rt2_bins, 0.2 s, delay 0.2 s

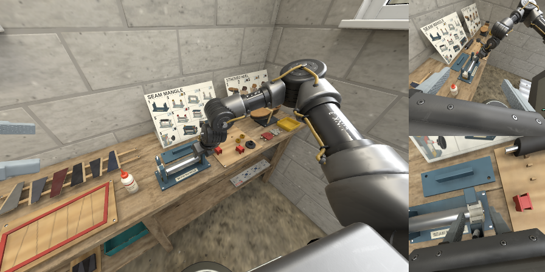R 560 -138 894, 43 12 -89, 26 -97 0, 50. L 375 212 1217, 42 -75 -51, -88 -47 -3, 110. Base. Head -17 40. Camera 131 -25 1376, 73 -22 -65, -29 -96 0

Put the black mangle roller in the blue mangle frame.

0 115 123 159 126 128 131 139 128 128 128 128 128 128 0 128 128 128 128 128
